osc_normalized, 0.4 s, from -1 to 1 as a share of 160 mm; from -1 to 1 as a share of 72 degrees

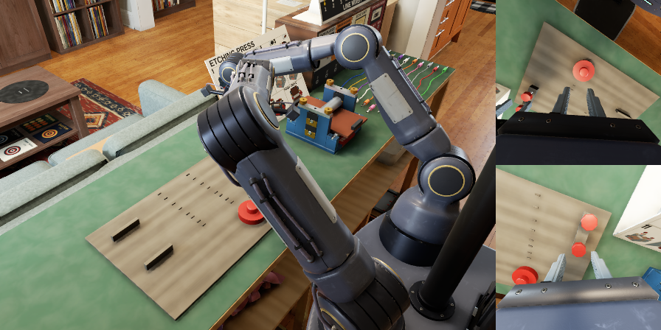R 601 -118 108, 0 0 -100, 39 -92 0, 47. L 447 -3 182, 0 0 -100, -42 91 0, 31. Base. Camera -6 582 773, 48 -60 -64, -78 -63 1

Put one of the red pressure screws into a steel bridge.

[0.004, -0.003, -0.103, 0.000, 0.001, -0.021, 0.19, 0.000, 0.000, 0.000, 0.000, 0.000, 0.000, 0.43, 0.000, 0.000, 0.000]
